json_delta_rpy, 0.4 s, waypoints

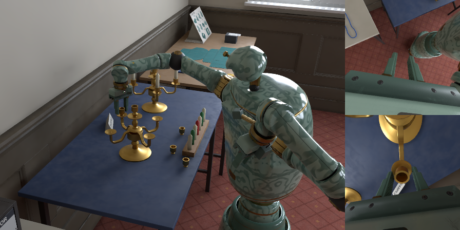R 541 -474 179, 0 0 -100, 87 49 0, 43. L 334 351 383, 14 -41 -90, -94 -34 1, 26. Base. Camera 813 1160 985, -28 -85 -45, -96 29 3

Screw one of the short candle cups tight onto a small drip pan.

{"right": {"position": {"x": 0.5, "y": 0.0, "z": 0.5}, "rotation": {"roll": 0.0, "pitch": 0.0, "yaw": 18.5}}, "left": {"position": {"x": 0.0, "y": 0.1, "z": 0.0}}, "base": {"forward": 0.0, "left": 0.1, "turn_left": 0.0}}
